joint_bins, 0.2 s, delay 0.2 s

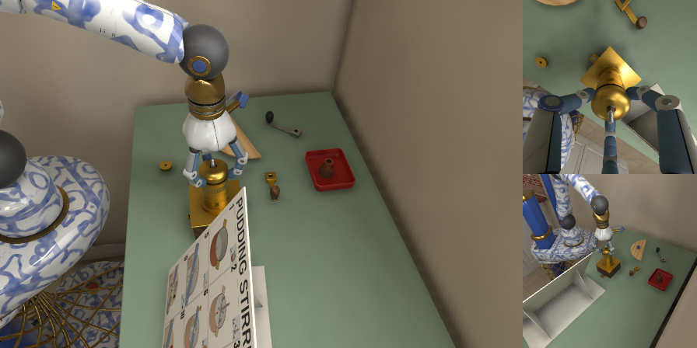R joints 34 10 -10 104 2 67 65, 357 -275 165, 0 0 -100, -34 -94 0, 49, tips 0 -32 146, 30 17 146, -27 17 146. Torso joints 488. Base. Camera 83 -666 699, 48 45 -75, 72 -69 4

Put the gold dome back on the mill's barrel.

128 128 128 128 128 127 128 61 128 128 128 128 128 128 128 128 128 128 128 128 128
